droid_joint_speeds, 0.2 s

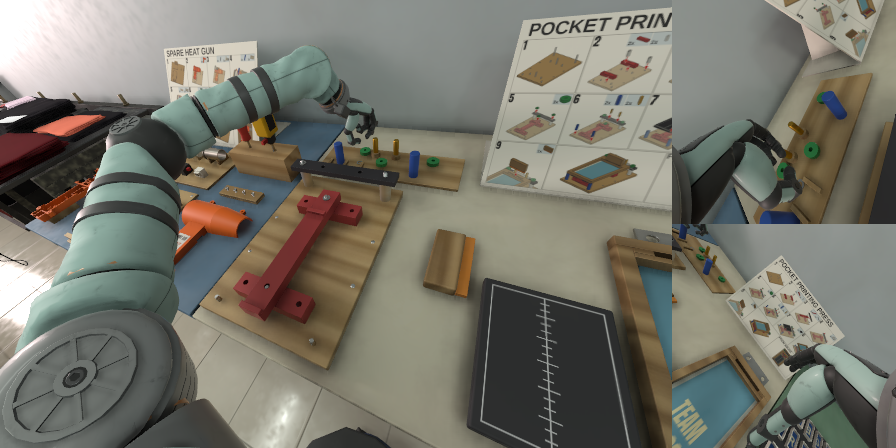R joints 108 91 -62 106 124 -89 51, 540 -272 1085, 0 0 -100, 94 34 0, 81, tips 13 -10 103, 18 89 104, 3 90 105. L joints 91 80 -69 80 111 -65 26, 659 359 940, -1 -1 -100, -97 25 1, 8, tips 14 -25 90, 15 -54 92, 5 -37 62. Torso joints 144. Base. Head 36 35. Camera 201 52 1252, 49 49 -72, 57 -81 -15

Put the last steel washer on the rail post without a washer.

[0.00, 0.00, 0.00, 0.00, 0.00, 0.00, 0.00, 0.00, 0.000, 0.000, 0.000, 0.000, 0.000, 0.000, 0.000, 0.000, 0.000, -0.21, -0.25, 0.28, -0.74, 0.69, -0.15, -1.44, 0.90, 0.000, 0.000, 0.000, 0.000, 0.000, 0.000, 0.000, 0.000, 0.000, 0.000, 0.000, 0.000, 0.00, 0.00, 0.00]
